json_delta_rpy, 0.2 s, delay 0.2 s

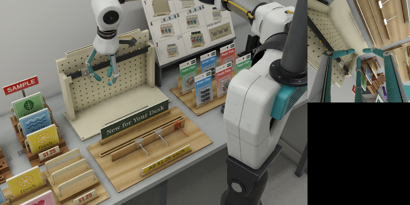R 583 -24 244, 19 -4 -98, -27 96 -9, 30, tips 0 -21 199, 19 11 199, -18 10 199. Base. Camera -210 652 1048, 48 -57 -66, -76 -65 0

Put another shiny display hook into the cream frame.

{"arm": {"position": {"x": -37.0, "y": 2.2, "z": -30.9}, "rotation": {"roll": 0.5, "pitch": 1.1, "yaw": -0.3}}}
